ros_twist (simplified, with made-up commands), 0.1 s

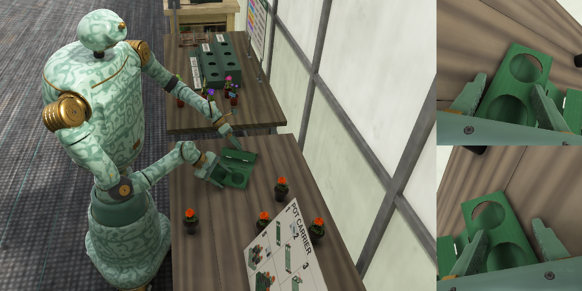R 518 35 838, 71 19 -67, -24 -83 -49, 63. L 518 259 838, 73 -19 -66, 24 -84 50, 63. Base. Camera 831 -1030 1919, -24 74 -63, 95 31 1

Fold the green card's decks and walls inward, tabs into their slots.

right_twist: {linear: {x: 0.000, y: 0.000, z: 0.000}, angular: {x: 0.00, y: 0.00, z: 0.00}}
right_gripper: {position: 0.063}
left_twist: {linear: {x: 0.000, y: 0.000, z: 0.000}, angular: {x: 0.00, y: 0.00, z: 0.00}}
left_gripper: {position: 0.063}
cmd_vel: {linear: {x: 0.000, y: 0.000}, angular: {z: 0.00}}
